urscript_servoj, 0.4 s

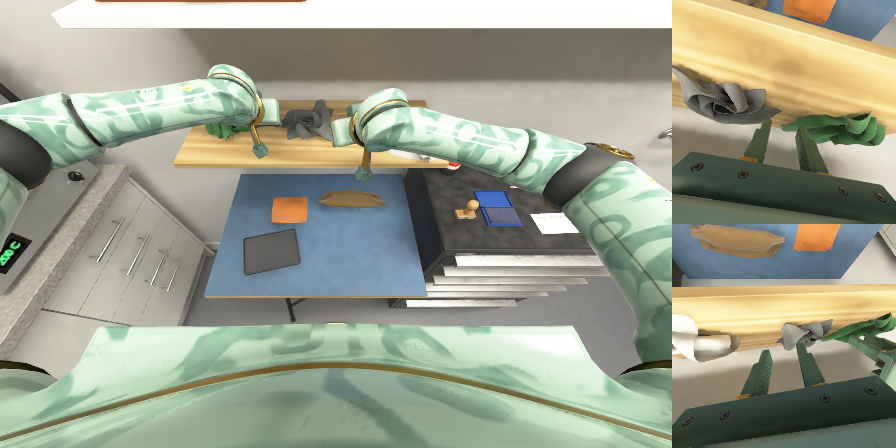R joints 71 25 -79 105 52 -83 -92, 553 -23 1244, 74 25 -62, -32 95 1, 35. L joints 84 36 -93 92 62 -73 -90, 624 181 1225, 72 0 -70, -1 100 0, 35. Torso joints 559. Base. Head 0 58. Camera 86 0 1582, 53 0 -85, 0 -100 0
servoj([1.2467, 0.4407, -1.3780, 1.8265, 0.9141, -1.4488, -1.6068]) # right
rq_move(175) # right
servoj([1.4649, 0.6287, -1.6205, 1.6018, 1.0782, -1.2677, -1.5637]) # left
rq_move(174) # left
set_torso([0.559])
set_base([0.000, 0.000, 0.0000])
set_head([-0.0010, 1.0126])

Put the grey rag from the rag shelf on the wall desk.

servoj([1.4606, 0.5091, -1.6077, 1.3667, 1.1486, -1.2187, -1.6620]) # left
